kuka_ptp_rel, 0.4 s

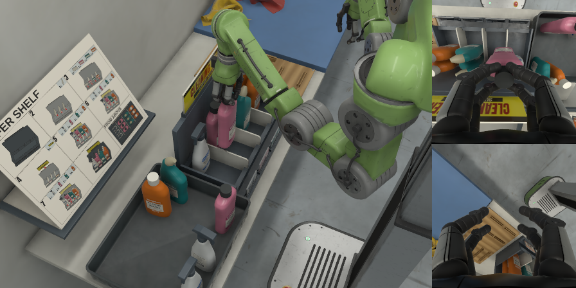R joints 63 -27 80 56 127 139 -71, 251 -538 211, 0 0 -100, -70 71 0, 50, tips 18 -33 146, 18 33 147, -18 33 147, -18 -33 146. L joints -26 -7 81 44 104 165 40, 477 9 306, 0 1 -100, 0 100 1, 6, tips 20 10 145, 18 -12 145, -18 -9 144, -18 10 145. Torso joints 838. Base. Camera 105 874 1311, 26 -55 -79, -90 -43 0

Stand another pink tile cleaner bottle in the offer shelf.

R: PTP_REL {A1 -0.05, A2 -0.24, A3 0.12, A4 0.18, A5 -0.04, A6 0.04, A7 0.02}
R: GRIP(50.1)
L: PTP_REL {A1 -3.25, A2 3.89, A3 -9.76, A4 5.44, A5 1.95, A6 -2.03, A7 5.19}
L: GRIP(0.0)
